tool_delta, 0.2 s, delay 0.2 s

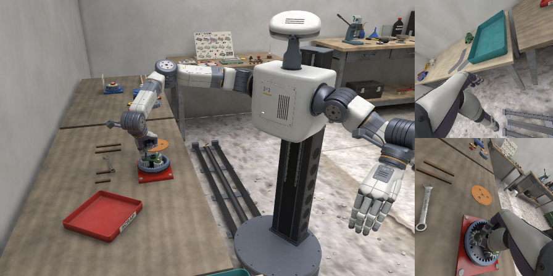R -266 623 1130, -1 100 -1, 18 1 98, 0, tips 15 37 125, 16 57 126, 6 44 74, -10 40 66, -22 39 60. L 392 518 622, 0 100 0, 72 0 69, 96, tips 15 12 123, 21 -106 124, 4 -106 125, -13 -107 122, -28 -104 102. Base. Camera 705, 0 44 90, 100 1 0

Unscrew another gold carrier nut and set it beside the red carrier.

R502501503500499390500t499505499i500494499m500500500r500500499l500501499 L501499500 B500500500
